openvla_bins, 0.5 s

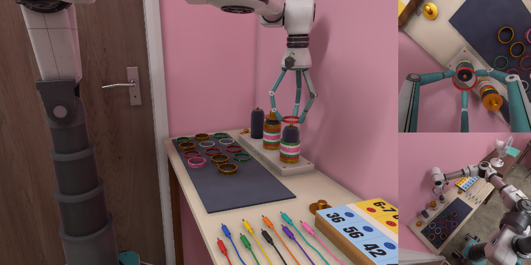R 280 -45 879, 3 95 32, -50 -26 83, 53, tips 0 -32 199, 28 17 199, -28 17 199. Base. Camera 416, -4 -95 -32

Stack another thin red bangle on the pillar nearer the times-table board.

130 163 139 128 128 128 56 128 128 128 128 128 128 128 128 128 128 128 128
